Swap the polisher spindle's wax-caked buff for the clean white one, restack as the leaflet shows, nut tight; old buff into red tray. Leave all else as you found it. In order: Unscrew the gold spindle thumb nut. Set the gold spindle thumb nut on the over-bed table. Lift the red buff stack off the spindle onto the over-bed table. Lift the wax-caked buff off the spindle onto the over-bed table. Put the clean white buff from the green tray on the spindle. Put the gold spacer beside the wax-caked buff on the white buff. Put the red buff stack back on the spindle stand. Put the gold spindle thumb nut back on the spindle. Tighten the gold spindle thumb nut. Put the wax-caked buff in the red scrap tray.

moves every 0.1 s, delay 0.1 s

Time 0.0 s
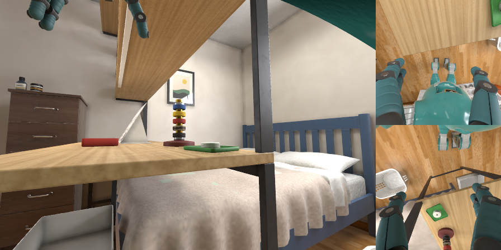C495 R524446296500600500402500479126t500425646i512574647m488574647e590424300 L461451307500600501598499520126t500575645i512426647m488426647e401422274 E488495

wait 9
L499500500500499500500t500499500i500501500m500501500
L493501498499494500500t500491500i500509500m500509500
L486503497497487500500t500488500i500512500m500512500
L476505495495478499500t500489500i500511500m500511500
L468506493494470497500t500492500i500511500m500511500
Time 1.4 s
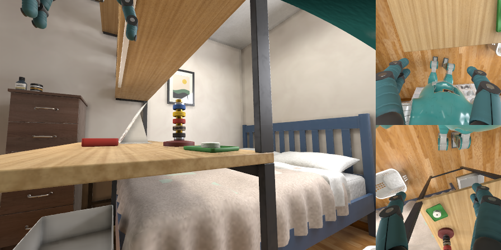C495 R524446296500600500402500479126t500425646i512574647m488574647e590424300 L457452306501600498594500533112t500565646i512436647m488436647e399423273 E488495

L463507491494466496500t500493500i500511500m500511500
L461507491494464496500t500494500i500511500m500511500e468509472
L460507491494463495500t500494500i500511500m500511500
L461506491495463494500t500494499i500511496m500511496e468519472
L461507491496463493500t500493499i500511492m500511492
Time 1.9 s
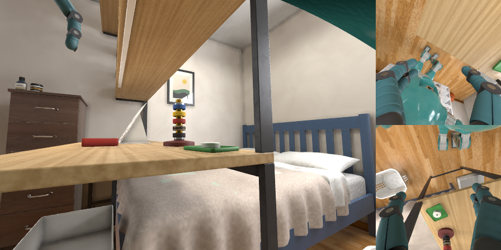C495 R524446295500600500402500479126t500425646i512574647m488574647e590424300 L437455302514599491555500584086t500555646i512452647m488452647e383428260 E488495

L460508491497463493500t500492500i500513486m500513486
L460507491498464493500t500491497i500511487m500511487e473524463
L461507491500464493500t500491493i500504493m500504493
L461508491501463493500t500491490i500503496m500503496
L460507490501463493500t500488487
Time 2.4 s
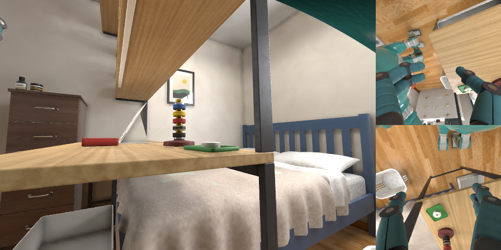C495 R524446296500600500402500479126t500425646i512574647m488574647e590424300 L416459297531595504489500599056t500542641i512468632m488468632e367440241 E488495

L460506490502463493500t500487494i500504498m500504498
L461507491504464493500t500501501i500501500m500501500
L461507491505464494500t500502499
L461507491505464495500t500501496
L462507491506465496500t500496497i500502500m500502500
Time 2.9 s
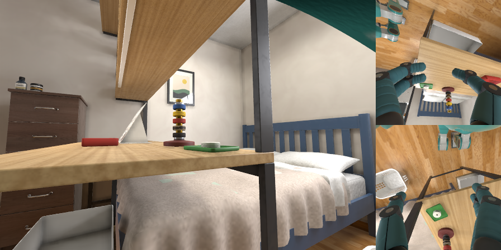C495 R524446296500600500402500479126t500425646i512574647m488574647e590424300 L394463293531589532428500569046t500534633i512470630m488470630e361452217 E488495

L464506492506467497500t500490497i500508497m500508497
L472505493505474498500t500499500i500501500m500501500
L482503495503483499500t500501499i500497501m500497501
L491502498502491500500
hold
